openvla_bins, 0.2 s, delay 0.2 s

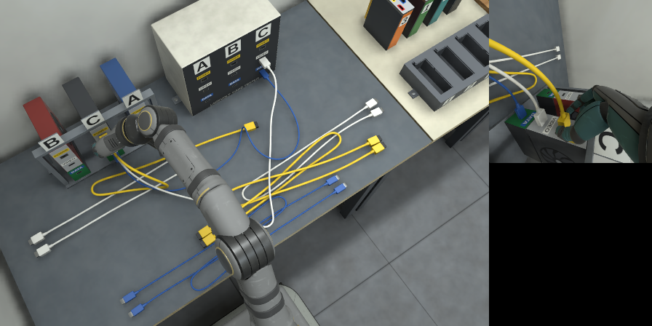R -323 -49 1078, -36 -17 92, -82 52 -22, 16, tips 13 19 104, 13 59 105, 5 37 60. Base. Camera 1127, 0 -38 -92

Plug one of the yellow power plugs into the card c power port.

131 133 127 130 128 130 51 128 128 128 128 128 128 128 128 128 128 128 128
